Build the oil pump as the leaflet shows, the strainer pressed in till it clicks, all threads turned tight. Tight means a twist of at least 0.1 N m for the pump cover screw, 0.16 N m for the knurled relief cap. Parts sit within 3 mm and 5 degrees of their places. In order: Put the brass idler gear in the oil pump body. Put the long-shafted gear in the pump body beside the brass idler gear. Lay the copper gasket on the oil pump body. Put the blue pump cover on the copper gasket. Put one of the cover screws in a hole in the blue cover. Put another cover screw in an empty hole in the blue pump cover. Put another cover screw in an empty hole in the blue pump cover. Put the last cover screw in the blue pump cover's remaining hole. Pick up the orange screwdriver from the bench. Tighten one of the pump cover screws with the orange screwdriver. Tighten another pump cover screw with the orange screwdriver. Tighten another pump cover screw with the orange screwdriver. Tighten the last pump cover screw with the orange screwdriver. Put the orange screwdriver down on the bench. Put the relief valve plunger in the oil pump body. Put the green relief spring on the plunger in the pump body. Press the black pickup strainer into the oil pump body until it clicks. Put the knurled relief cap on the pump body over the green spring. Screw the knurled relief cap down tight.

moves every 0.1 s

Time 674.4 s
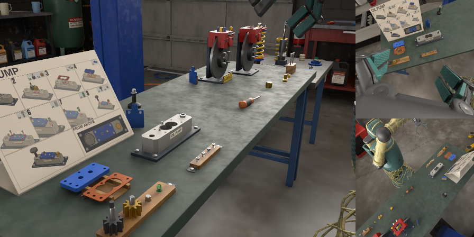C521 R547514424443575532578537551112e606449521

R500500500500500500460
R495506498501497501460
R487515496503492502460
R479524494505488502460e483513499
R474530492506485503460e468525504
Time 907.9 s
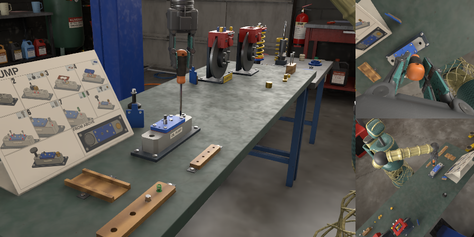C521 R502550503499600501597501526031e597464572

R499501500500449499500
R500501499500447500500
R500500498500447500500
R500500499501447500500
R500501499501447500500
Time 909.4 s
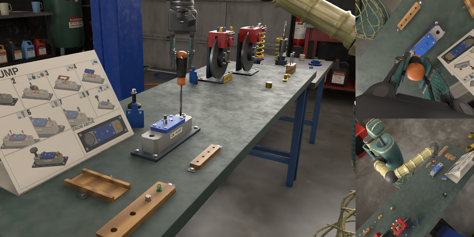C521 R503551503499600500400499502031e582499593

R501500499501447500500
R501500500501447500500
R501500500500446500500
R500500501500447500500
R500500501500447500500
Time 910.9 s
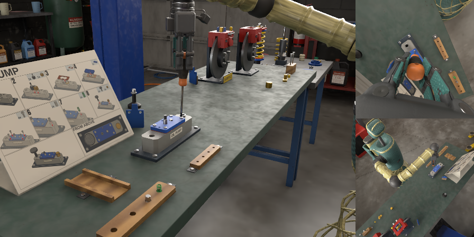C521 R503552503500600500517500401031e577513596

R500504499500504500500
R500503499500522500500e501499501
R500503499500541500500
R499503499500551500500
R499503499500554500500
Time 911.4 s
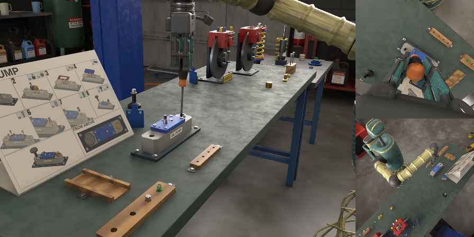C521 R503552503500600500467500406031e578510596

R499503499500554501500
R499503499501554501500
R499503500501554500500
R498503500500554500500
R498503501501554500500e505486495
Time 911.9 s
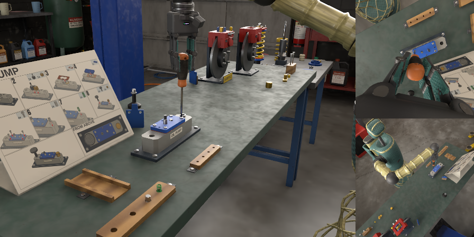C521 R503552502500600499403500476031e581501594

R499503500501554500500
R499503500501554500500
R499503501501554500500
R499503501501554500500
R499503501501554500500
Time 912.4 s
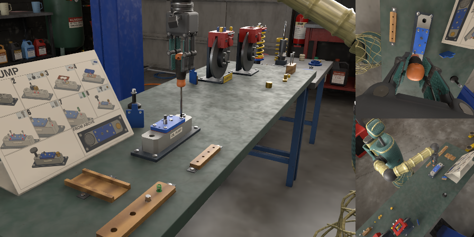C521 R502552503500600499427500568031e585492591

R499502501501553500500
R499502501501554500500
R499502501501554500500
R500502501501554500500
R500502501501553500500
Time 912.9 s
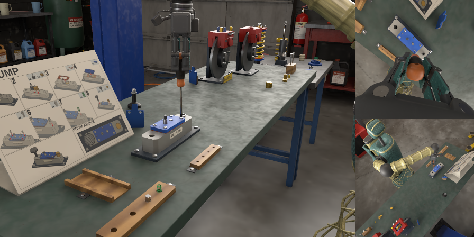C521 R502552503500600499517501599031e590480585

R500502501501553500500
R500502501501553500500
R500502501501553500500
R500501500501553500500
R500501500501550500500
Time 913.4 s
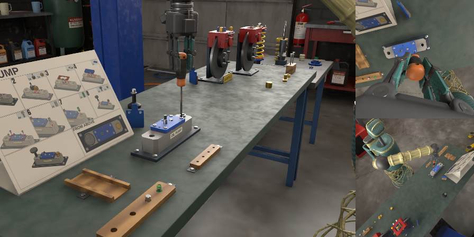C521 R502552504500600499587501549031e595468575

R500498500501531500500
R500496500501511501500
R500495501
R500495500501496501500
R500497499501478500500
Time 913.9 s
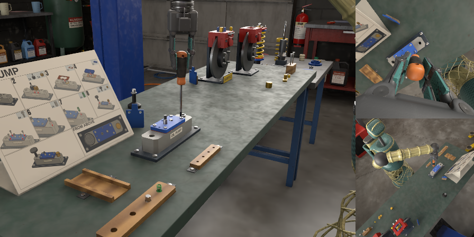C521 R502551504499600501599501514031e597464571

R499500499500459499500
R499501500500449499500
R500501500500447500500
R500500498500447500500
R500500498500447500500
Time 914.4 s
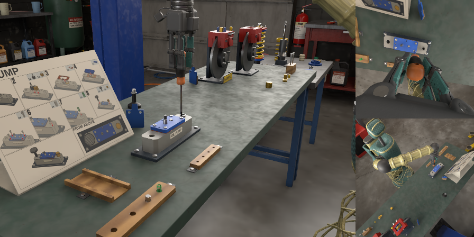C521 R502551503499600501559500581031e592475582

R500501499500447500500
R501501499501447499500
R501500498501447499500
R500500498500447500500
R500500499500447500500
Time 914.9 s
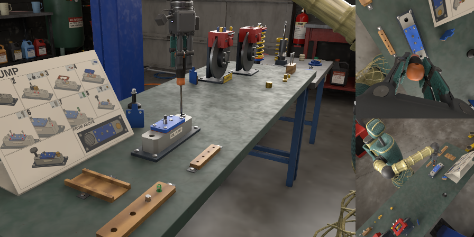C521 R502551503499600501456499590031e586487588

R501500499500447500500
R501500498500447500500
R501501499501447499500
R501500499501446499500
R501500499500447500500
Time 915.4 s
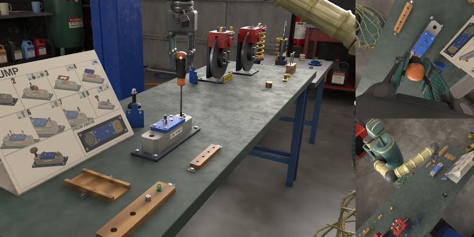C521 R502551503500600501401500512031e582498592

R502500500500447500500
R502500500500447500500
R501500500500447499500
R500500500500447499500
R500500501500447500500
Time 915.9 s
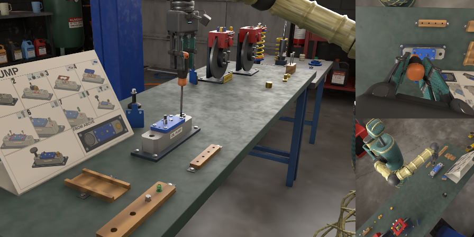C521 R503551503500600500435500424031e579507595

R501500501500447500500
R501500501501447500500
R500500500500450500500
R500500500500469500500
R500499500500489500500
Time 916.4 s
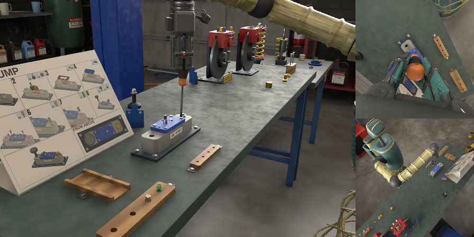C521 R503551503500600500515500401031e577513596

hold
R500500499
R500501500e499504501
R500502500
R500504500
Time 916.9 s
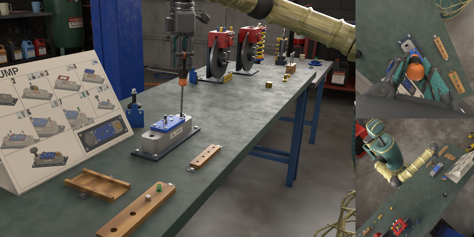C521 R503552503500600500517500401031e577514596

R500504500
R500503500500503500500
R500503499500521500500
R500503499500541500500
R499503499500551500500
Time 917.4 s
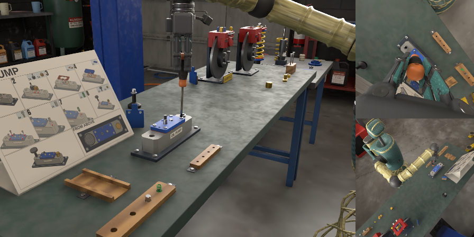C521 R503552503500600500496500400031e577512596

R499503499500552500500
R499503499500545500500
R499503499501536501500e503492499
R499503500501531501500
R499503500500530500500
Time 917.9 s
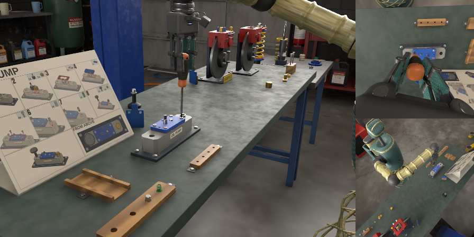C521 R503552503500600500422500438031e579506595

R499503500500530500500
R499503500501530500500
R499503500501530500500
R499503500501530501500
R499503500501529501500
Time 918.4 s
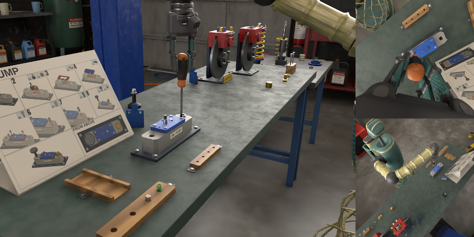C521 R503552502500600500401500488031e581501594

R499503500501529500500
R499503501501530500500
R499503501501530501500
R499503501501530501500
R499503500501530501500
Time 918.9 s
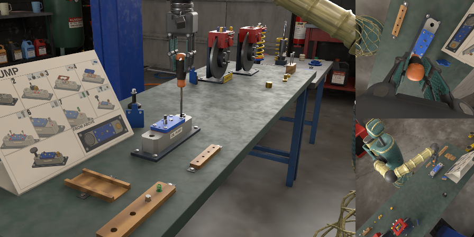C521 R502552503500600500409500541031e583496592

R499503500501530501500
R499502500501530501500
R499502501501530500500
R500500500500500500500
hold
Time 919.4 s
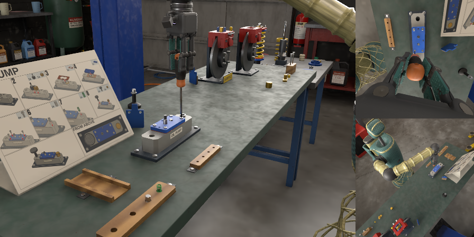C521 R502552503500600499431501572031e585492591

hold
hold
R500500499
hold
hold
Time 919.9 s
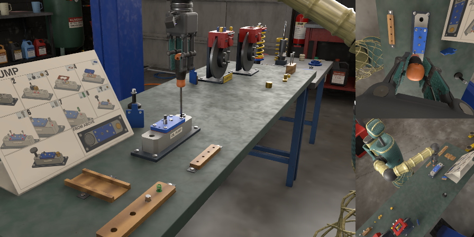C521 R502552503500600499427501568031e584492591

R500501500
R500501500500505500500
R500501500500512500500
R500501500500517500500
R500501500500519500500
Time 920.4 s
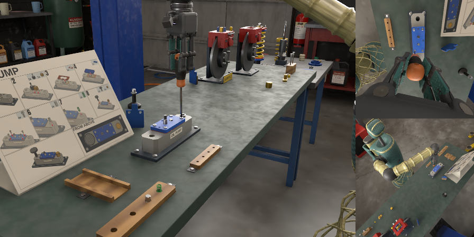C521 R502552503500600499438501578031e585491590

R500501500500514500500
R500501500501507500500
hold
hold
hold
R500501500500498500500
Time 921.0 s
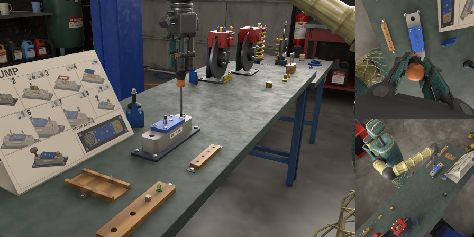C521 R502552503500600499448500585031e586489589

R500500500500496500500
R500495500
R500489500500498500500
R500483500
R501481501
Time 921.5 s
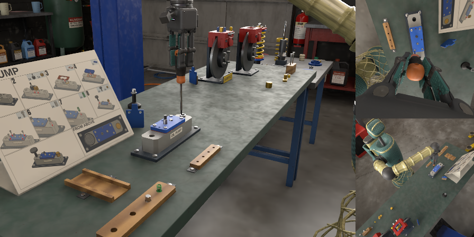C521 R502548503500600499444501583031e586488589

R507490509501499499500
R516500519502498498500
R524508529503497497500
R530510537504496496500
R534511540504496495500
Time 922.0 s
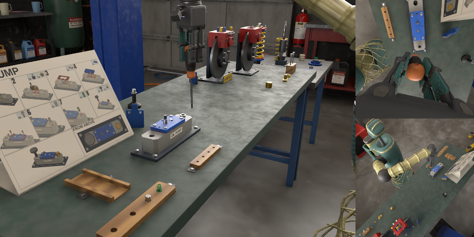C521 R512549514503600504441499580031e594487598

R535510541504495495500
R535510541505495495500
R534510541505496495500e525506529
R534511541505496495500
R534512542505495494500
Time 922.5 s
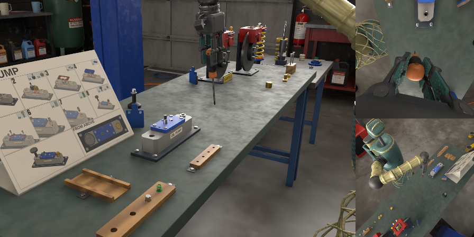C521 R530555537510599512434498575031e608489615

R535511541505495494500
R535510540505496495500
R534510541504496495500
R534510542504495495500e531510526
R534511541505495495500e531512525
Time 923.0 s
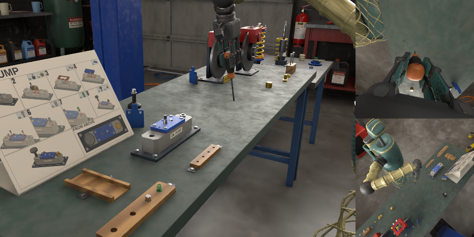C521 R548561559517596521428498569031e624493630

R535511541505496495500e533508522
R534510541505496495500e538496516
R534510541505495495500e539495514
R534510540505495495500e539495512
R534511541505495495500e540492509
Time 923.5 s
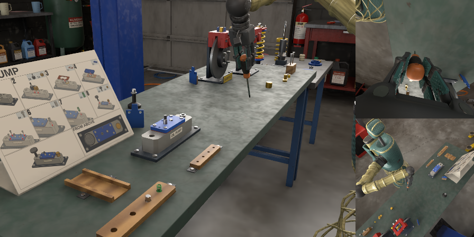C521 R566567581523592531422498562031e644493639

R533510540505496496500e540487504
R531508537504496496500e537493505
R524506529504497496500e528494503
R516505520503498497500e519490499
R508502509e510491497
